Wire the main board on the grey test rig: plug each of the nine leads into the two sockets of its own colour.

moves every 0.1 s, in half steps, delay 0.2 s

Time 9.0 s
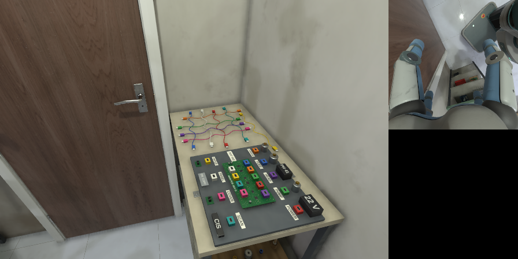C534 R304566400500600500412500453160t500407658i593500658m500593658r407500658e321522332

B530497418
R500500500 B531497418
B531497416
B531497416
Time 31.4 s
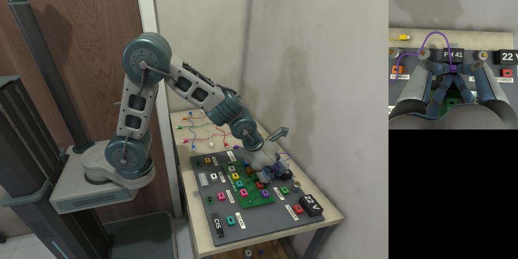C534 R564629374550586510457535417016t500478657i520500656m500514654r486500654e476527365

Ri493497497r501500500
R499504502t499507497i491497496m500498499r502500499
Rt499508496i488497494m500496498r503500498
Rt499509496i486497493m500494497r504500498
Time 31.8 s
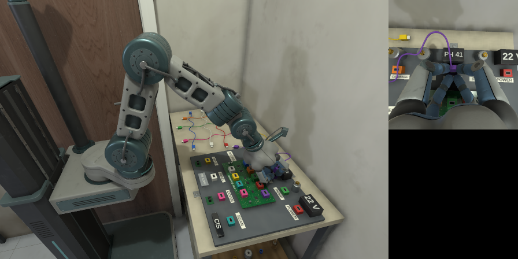C534 R564629374550586510457535417016t500479657i520500656m500514654r487500654e476527365

Rt499510495i485497492m500493496r506500497
Rt499511494i482497491m500491495r508500496
Rt499513494i480497490m500489494r509500495
R496502501t499514493i479497488m500488493r509500494
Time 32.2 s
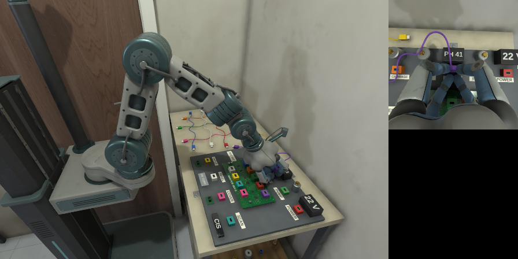C534 R564630374550586510457535417014t500479657i519500656m500512653r490500652e476527366

R494502500499502502500i479497488r509500494
R494502500i479497488
R494504500i479497488
R492504500i479497488
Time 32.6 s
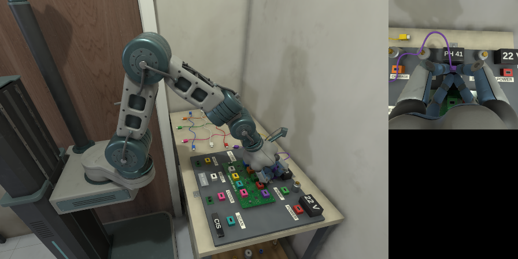C534 R564630374550586510456535417012t500480656i519500655m500511652r491500651e476527366

R492504500499502502500t499514493i479497488
Rt499514493i479497488
R494506498t499514493i479497488
Rt499514493i479497488
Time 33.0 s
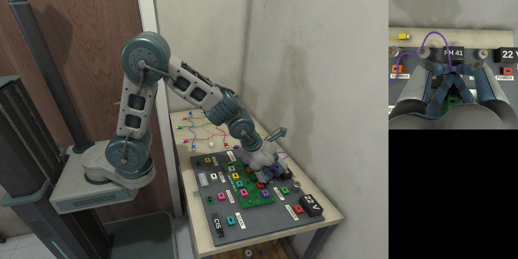C534 R563629374550586509456535417012t500480656i519500655m500511652r491500651e476527366

Rt499514493i479497488
Rt499514493i479497488
Rt499514493i479497488
Rt499514493i479497488
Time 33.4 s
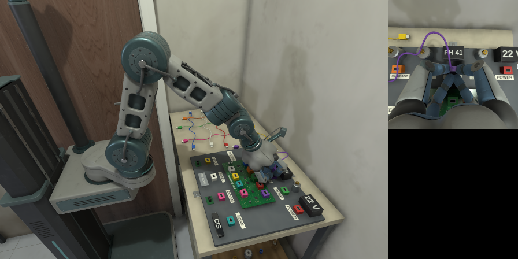C534 R563630374550586509456535417012t500479656i519500655m500511652r491500651e476527366

R494506498501498502500t499514493i479497488
R495506496501496502500t499514493i479496488
R493506496499494502500t499514493i479496488
R495506496499490502500t499514493i479496488
R494506498499494502500t499514493i479496488
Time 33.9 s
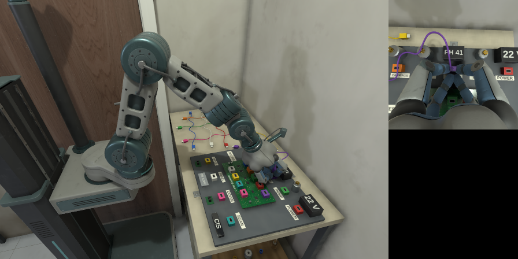C534 R563630374550586511459535416012t500479656i519500655m500511652r491500651e476527365

R493508502499502502500t499514493i479496488
R495506503499510502500t499514493i479496488
R498506501499512502500t499514493i479496488
Rt499514493i479496488
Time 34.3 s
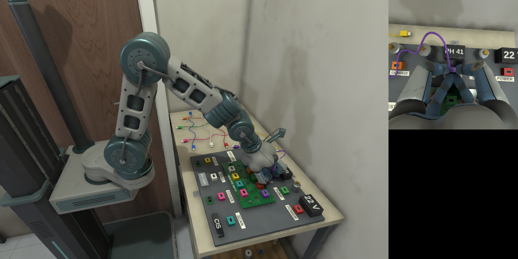C534 R563630374550586510457535417012t500480656i519500655m500511652r491500651e475527365

R498508499499496502500t499514493i479496488
Rt499514493i479496488
Rt499514493i479496488
Rt499514493i479496488
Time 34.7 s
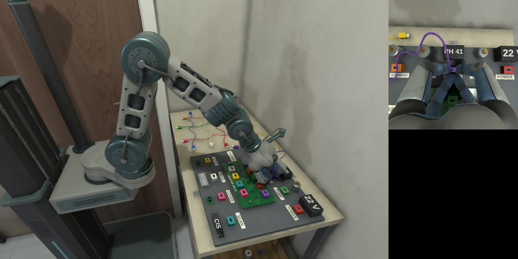C534 R563630374551586510457535417012t500480656i518500655m500511652r491500651e476527365

Rt499514493i479496488
R496506499501498502500t499514493i479496488
Rt499514493i479496488
Rt499514493i479496488
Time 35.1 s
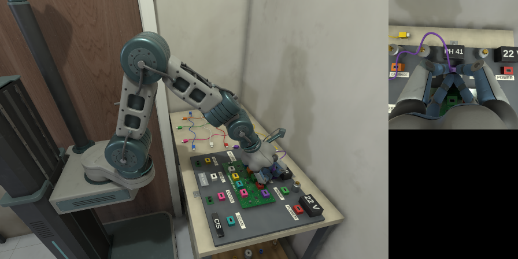C534 R563630374551586511458536417012t500480656i519500655m500511652r491500651e475527365

R498508499t499514493i479496488
R501508498t499514493i479496488
R501508496499496504500t499514493i479496488
R501508496499484504500t499514493i479496488
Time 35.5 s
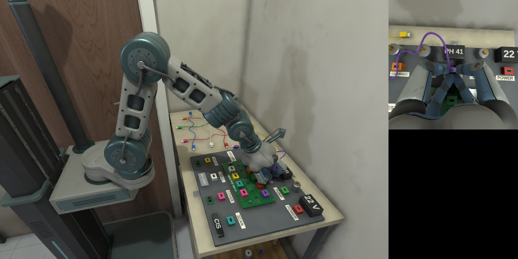C534 R563630373551586511458536417012t500480656i518500655m500511652r491500651e476527365

R501510498499480502500t499514493i479496488
R499510502499498502500t499514494i479496489
R496510507499518502500t499514494i480496489
R496512507499528502500t499514494i480496489
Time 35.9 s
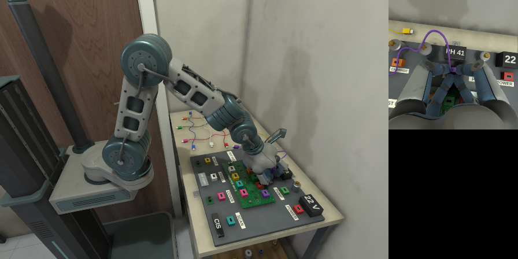C534 R563630373549586515464535414012t500479656i518500655m500511652r491500651e477527363

R497512503499526502500t499514493i479495488
R498512499499504504500t499514493i479495489
R499512498499484504500t499514493i479495488
R499512496t499513494i479495489
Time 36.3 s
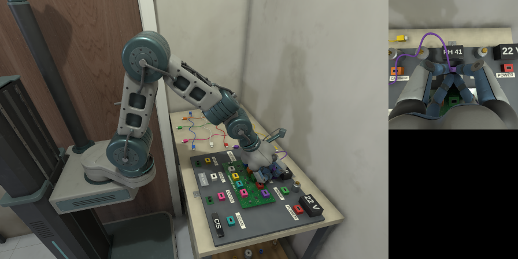C534 R563630374551586509455535418012t500480656i518500655m500511652r491500651e476527367

R499512498501494502500t499513494i479495489
Rt499514494i479495489
Rt499514494i479495489
R498512499499500504500t499514494i479495489
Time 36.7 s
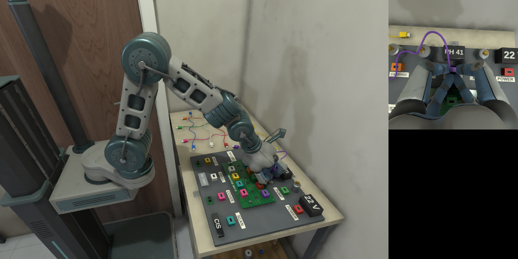C534 R563630374551585512459536416012t500480656i518500655m500511652r491500651e476527365

R500512500t499518490i474495484m500483489r514500490
R500514500t499519489i472496483m500482488r516500489
R500514500t499519490i472495483
R500516500t499519490i473495483m500482488
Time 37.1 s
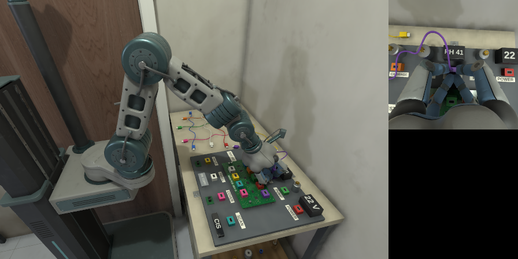C534 R563631374551586511459536416011t500480656i518500655m500510652r492500651e477527365

R500518500t499519490i473495483
R500520500t499519490i473495483
Rt499519490i473495483
hold
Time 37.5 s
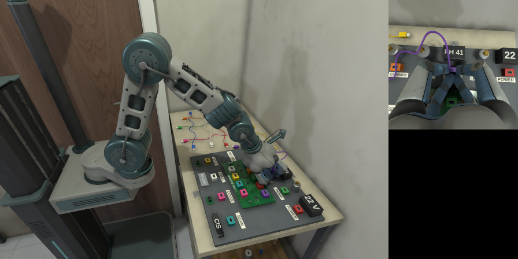C534 R563631374551585511459536416011t500480656i518500655m500510652r492500651e477527365

hold
R501520498t500523487i469500480m500478484r520500486
R502522499t500527484i463500474m500472478r525500480
R502524499t500527483i463500472m500472477r526500479
R502522499
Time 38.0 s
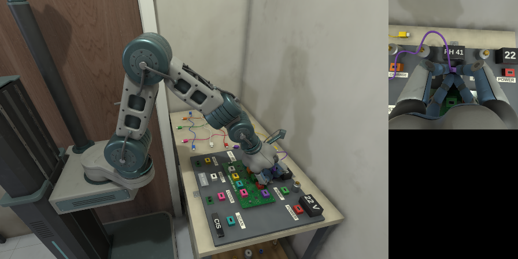C534 R563632373550586512459536416010t500480656i517500655m500510652r493500650e477527365

Rt500527483i463500472m500472477
hold
hold
R500514500498506499500t500524486i467500477m500476482r521500484
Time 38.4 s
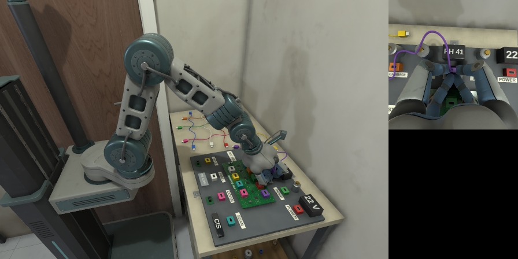C534 R563632373550586512458536416010t500480656i517500654m500510652r493500650e478528365

R499506502498514499500t500522488i470500480m500479485r518500487
R499502502498512501500t500520489i472500483m500481487r516500489
R500498500t500519490i473500484m500483488r514500490
R501496498500492500500t500517491i474500485m500484490r513500492
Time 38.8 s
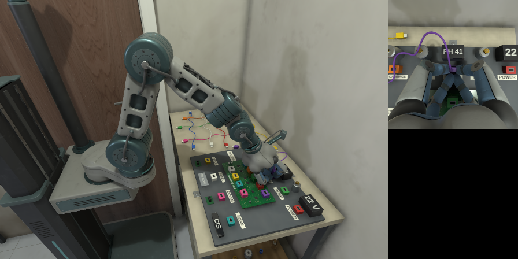C534 R563632374550586508453535419011t500480656i518500655m500510652r493500650e477527367

R501494496501480498500i475500485m500485490r512500492e497504474
R501494496501480498500t500514493i478500488m500488493r509500495
R501494498500488500500t500515493i477500487m500487492r510500494
R500494500500502500500t500516492i476500486m500486491r511500493
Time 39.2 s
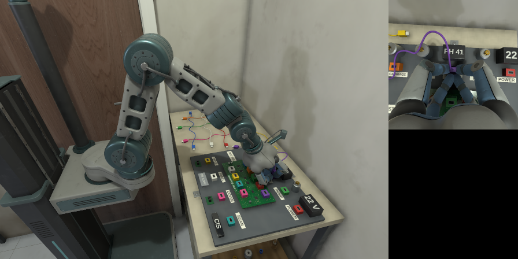C534 R563631373548586514462535414012t500480656i518500655m500510652r492500651e477528363

R499494502501510498500
R499494502501510498500i477500486
hold
hold
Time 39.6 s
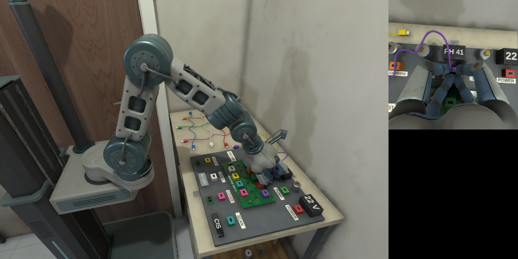C534 R563631373549586511458535416012t500480656i518500656m500510652r492500651e477527364

R500500500t500519490i473500483m500482488r515500490
R500504500t500517491i475500485
R498504499t500506498i491500496m500494497r505500497
Rt500499500i501500500m500501500r499500500
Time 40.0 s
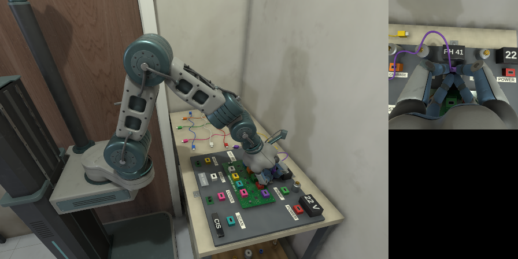C534 R563631373549586511458535416012t500480656i518500656m500510652r492500651e477528364

R500504500t500497500i503500500m500503500r497500500
Rr498500500
hold
R499502502
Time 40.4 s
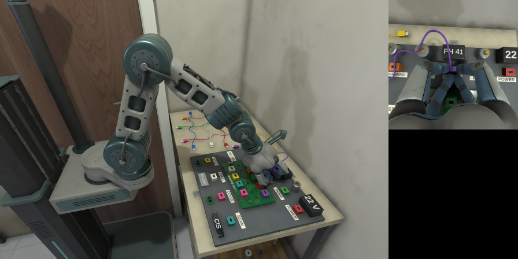C534 R563631373549586511458535416018t500476657i521500656m500514653r490500651e477528364

R498492501500502500500
R498480501500504500500t500498501i504500502m500504505r492500507
R499472502500506500500
R501472502502506501500m500503504r495500505
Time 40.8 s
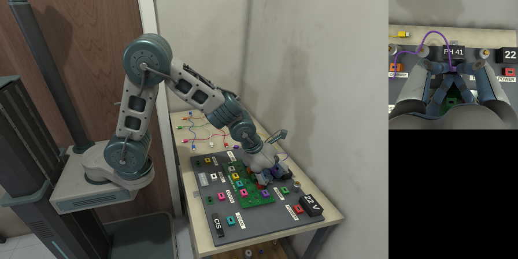C534 R563630373549586511457535417020t500476657i522500656m500515654r488500652e476527365

R501482502502504501500t500501500i499500500m500502501r497500501
Rt500511495i483500492m500486492r514500492
R500500500500502500500t500504500i495500500m500498500r501500500
R500504500t500503501i497500501
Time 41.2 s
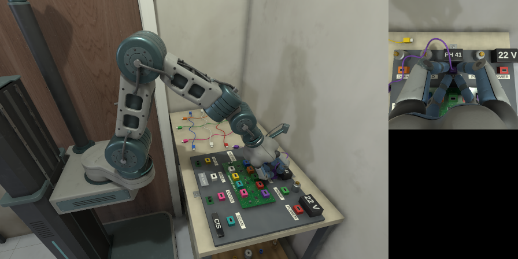C534 R563625374550586510454536418020t500477656i521500656m500516656r484500656e473526365

R500508500i502500503
R500512500t500503501i499500502r498500502
R498516499t500503500i499500500m500499500r500500501
R498518499t500505498i493500497m500492497r508500497
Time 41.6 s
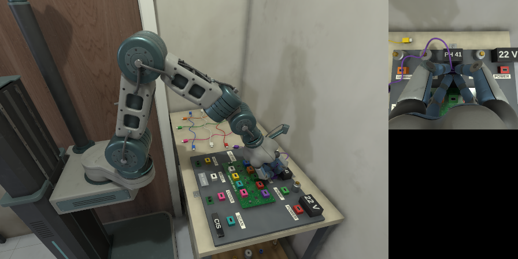C534 R564627374550586510454536419015t500481658i518500657m500515657r484500657e474526366

R498524501t500505497i492500496m500491496r509500496
R498528501i492500497
hold
Rm500496498
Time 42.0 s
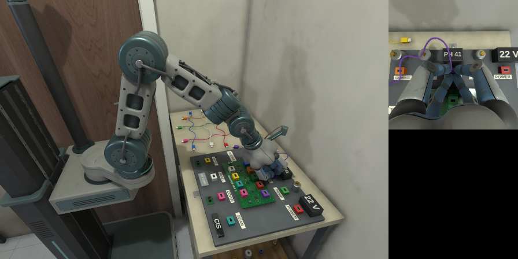C534 R564628374552585510455537419010t500481657i517500656m500511655r489500656e475526366

hold
hold
R498516499
R498508499r504500498
R500506500t500503499i496500498m500500499r500500499
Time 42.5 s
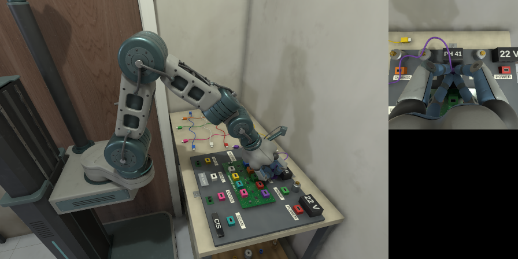C534 R563628374552585510455537419010t500481657i518500656m500510655r489500656e475526366

Rt500498500i502500500m500508501r492500501
Rt500495501i507500501m500513502r487500502
Rt500494501i507500501m500512502
Rt500495501i507500501
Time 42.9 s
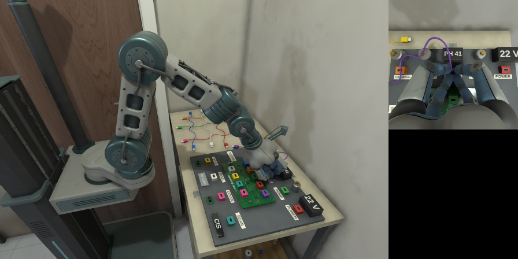C534 R563628374550586510454536419015t500480657i519500656m500514656r485500656e475526366

Rt500497500
Rt500499500i501500500
Rt500501500i499500500m500501500
hold
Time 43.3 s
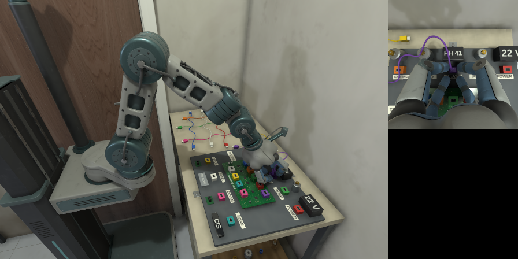C534 R563629374550586510454536419030t500475658i525500657m500524657r476500658e475527366

R500498500
R500492500
R498482499t500499500i501500500m500501500r499500500
R486466498
R474452497498494501500t500497500i503500500m500503500r497500500
R472452503485468502500
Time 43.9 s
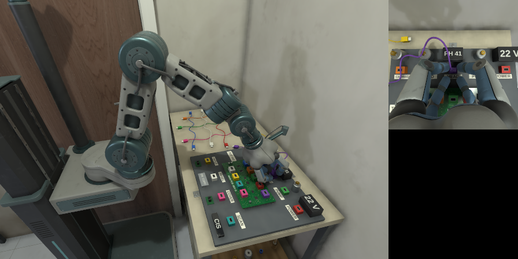C534 R563626374550586510454536419031t500475658i525500657m500525657r476500658e472525366

R481460509472440503500
R491470516466420503500
R495472519463412504500
R498474522466408503500
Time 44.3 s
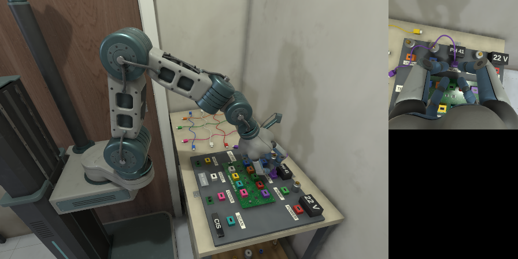C534 R558616375545589513487520403036t500473658i528500657m500527657r473500658e465524364

R500474523468408502500
R499478525471406498500e517506490
R500482529472404496500e521508491
R500488529474404497500
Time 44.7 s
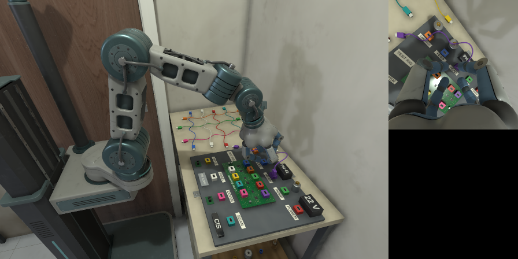C534 R557611380534592518552497414036t500472658i528500657m500528657r473500658e468525363

R502494532478404496500
R503498534481404495500
R501498535483404493500
R498498539486404492500
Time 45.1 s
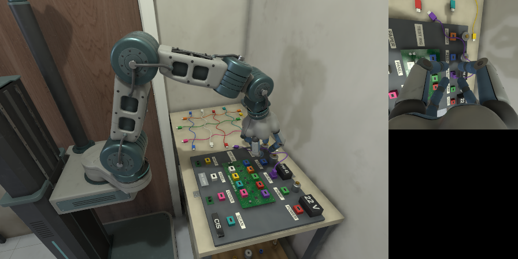C534 R557609386524595521591485461036t500472658i528500657m500528657r473500658e474527363

R497498541490404491500
R495498540492404490500
R495500542495402488500
R490500543497402487500
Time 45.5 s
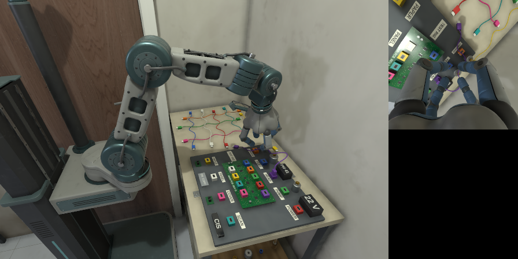C534 R556608395513596526589478539036t500472658i528500657m500528657r473500658e480530365

R488498542500404485500
R486498542502404484500
R486500542505404483500e535526501
R485508539507404483500
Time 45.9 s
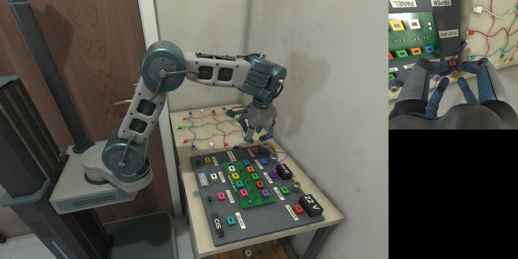C534 R553608404502595531540471587036t500472658i528500657m500528657r473500658e486533366

R482516536511406482500
R479528538514406481500
R478536535516406480500
R477540531518406478500
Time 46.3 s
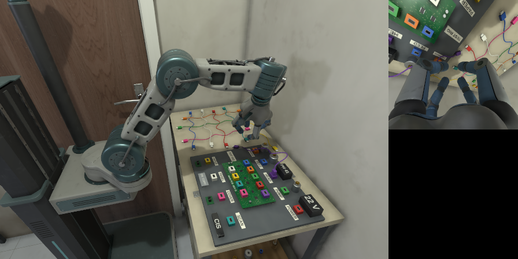C534 R549610412493593535479464591036t500472658i528500657m500528657r473500658e493539367

R477542529521408477500
R477542529523408475500
R479540523525414476500e528552497
R487524515516446486500
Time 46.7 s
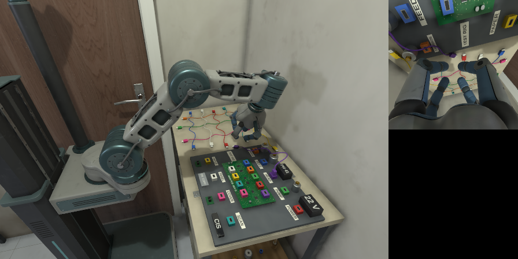C534 R544619418482590539422463551036t500472658i528500657m500528657r473500658e499547368

hold
R499500502501498498500
hold
hold
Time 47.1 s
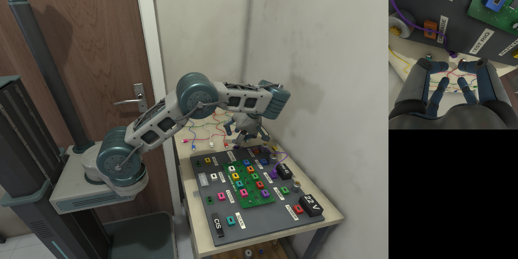C534 R542623421477588541408467519036t500472658i528500657m500528657r473500658e502552368

hold
hold
R495518505498498499500
R490534512496494499500
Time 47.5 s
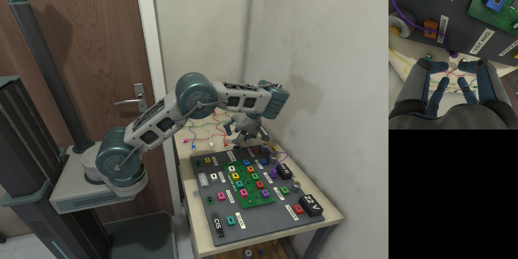C534 R542623421477589540407467519036t500472658i528500657m500528657r473500658e501552368

R490538514496494499500
R495530509497496497500
R497526503
R498522501t500501500i499500500m500499500r502500500
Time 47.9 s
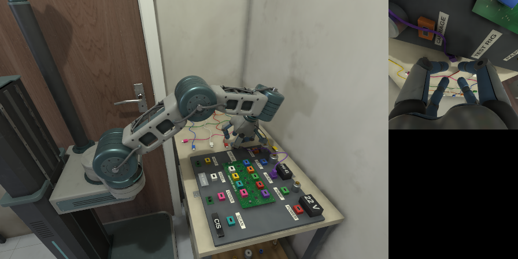C534 R540631423477590537406469516036t500472658i528500657m500528657r473500658e500555369

R501520496t500504498i495500498m500495498r506500498
R504514493t500503500i497500500m500497500r502500500
R507508491t500503499i499500500m500496499r505500498
R507506491i501500501
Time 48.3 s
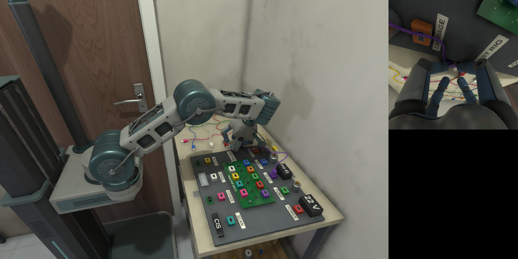C534 R540633423477590537406469516029t500476657i521500655m500524657r476500657e500557369

R505506491t500502500i500500501m500497499r504500499
Rt500501500i501500501
hold
hold
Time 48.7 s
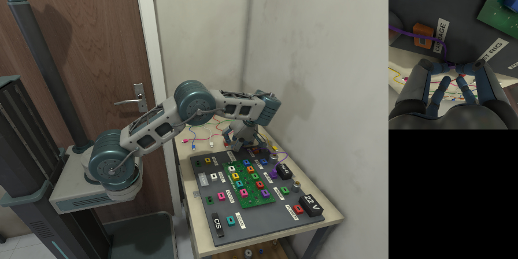C534 R540634423477590537406469516025t500477657i520500655m500522656r480500656e500557368

hold
R502508492
hold
R504506493
R504504495
R502502494
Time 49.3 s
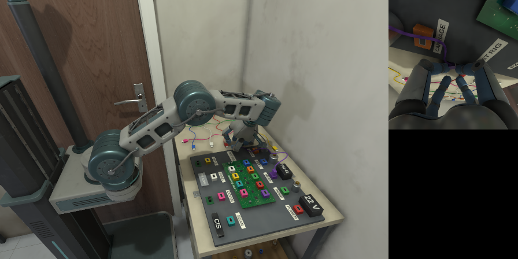C534 R540634422477590537406469516025t500477656i519500655m500522656r480500656e500557368

R502500494
hold
R501496496
R501492496
